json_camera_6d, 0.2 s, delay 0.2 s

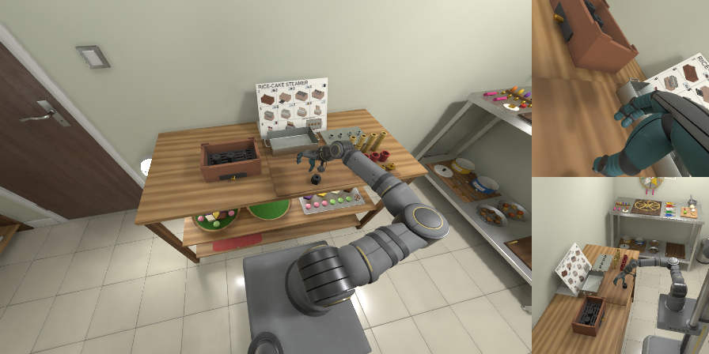R 180 -53 824, -5 56 82, -67 -64 39, 52, tips 13 7 105, 20 71 106, 5 72 106. Base. Camera 711, 0 -62 -79
{"arm": {"position": [0.180, -0.053, 0.824], "rotation": [-0.744, 0.528, -0.410, -0.666, -0.635, 0.391], "gripper": 0.052, "thumb": [0.013, 0.007, 0.105], "index": [0.020, 0.071, 0.106], "middle": [0.005, 0.072, 0.106]}, "base": [0.000, 0.000, 0.000]}

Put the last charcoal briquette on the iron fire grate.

{"arm": {"position": [0.245, -0.014, 0.827], "rotation": [-0.744, 0.527, -0.411, -0.666, -0.633, 0.395], "gripper": 0.053, "thumb": [0.013, 0.007, 0.105], "index": [0.020, 0.072, 0.106], "middle": [0.005, 0.072, 0.106]}, "base": [0.000, 0.000, 0.000]}
